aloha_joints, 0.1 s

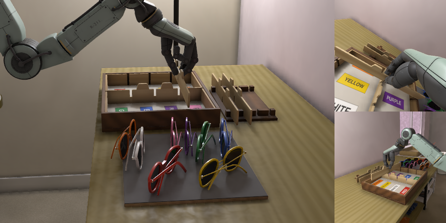R joints 3 17 109 2 -86 5, 673 -6 111, 6 7 -100, 99 -11 6, 1, tips 19 45 149, 31 64 151, 8 66 150, -14 51 68. Torso joints 601. Base. Camera 426 -1301 467, 15 93 -35, 99 -16 0
[0.059, 0.304, 1.905, 0.026, -1.505, 0.083, 0.01, 0.019, 0.045, 0.149, 0.031, 0.064, 0.151, 0.008, 0.066, 0.150, -0.014, 0.051, 0.068, 0.601, 0.000, 0.000, 0.000]

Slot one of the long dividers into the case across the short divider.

[0.059, 0.304, 1.903, 0.024, -1.505, 0.085, 0.00, 0.021, 0.056, 0.145, 0.030, 0.058, 0.148, 0.007, 0.062, 0.148, -0.014, 0.051, 0.067, 0.601, 0.000, 0.000, 0.000]
